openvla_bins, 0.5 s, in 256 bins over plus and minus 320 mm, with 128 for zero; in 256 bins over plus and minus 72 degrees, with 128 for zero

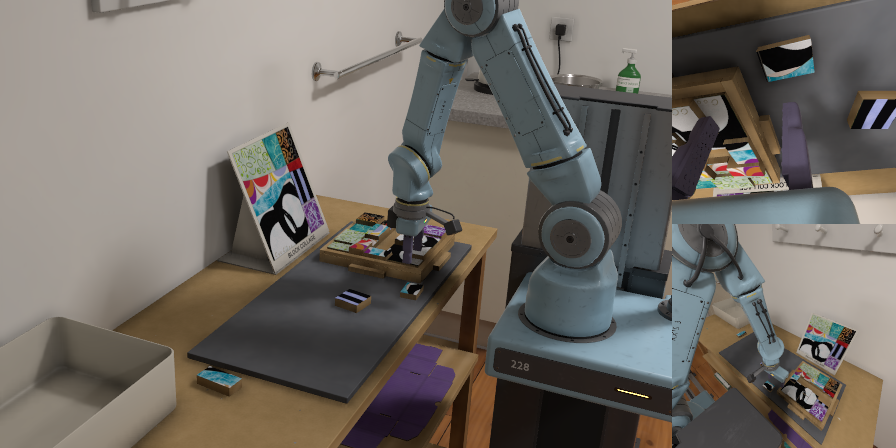R 141 63 1645, -3 93 38, -38 34 -86, 57. Camera 757, 3 -93 -37

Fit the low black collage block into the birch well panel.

128 141 121 128 127 128 203
